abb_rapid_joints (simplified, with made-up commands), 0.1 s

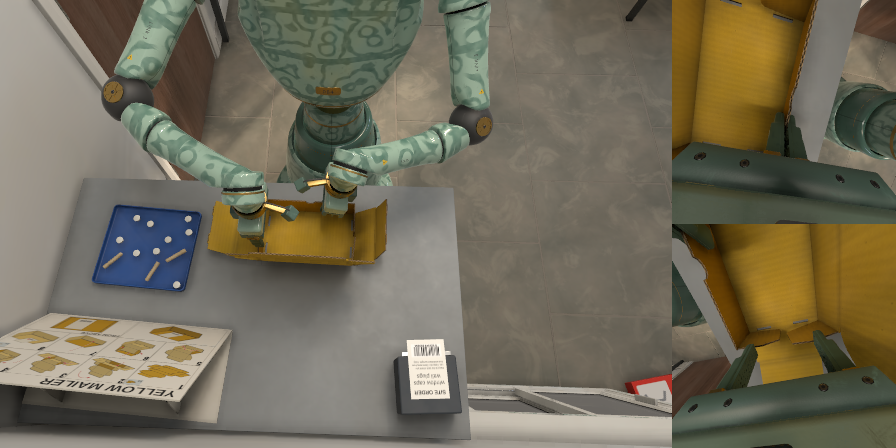R joints 70 29 -81 92 103 -106 4, 464 -133 80, -5 -1 -100, 100 2 -5, 78. L joints 45 18 -64 100 83 -105 9, 392 8 42, -2 -27 -96, -100 -1 2, 3. Torso joints 360. Base. Camera 833 68 1029, -37 -3 -93, -6 100 -1
T_ROB_R: MoveAbsJ [69.7,29.5,-81.4,91.8,103.3,-106.5,3.9], v10, fine, tool0;
T_ROB_R: g_MoveTo 78.2;
T_ROB_L: MoveAbsJ [44.6,18.2,-63.6,99.6,83.4,-105.1,9.4], v10, fine, tool0;
T_ROB_L: g_MoveTo 2.6;
Set_torso [360.5];
Set_base [0.0,0.0,0.0];

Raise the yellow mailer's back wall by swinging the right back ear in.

T_ROB_R: MoveAbsJ [68.9,29.9,-81.8,92.7,102.8,-106.0,4.2], v80, fine, tool0;
T_ROB_R: g_MoveTo 78.1;
T_ROB_L: MoveAbsJ [43.9,17.8,-63.6,98.1,81.6,-103.9,8.5], v60, fine, tool0;
T_ROB_L: g_MoveTo 0.1;
Set_base [0.1,0.0,0.0];
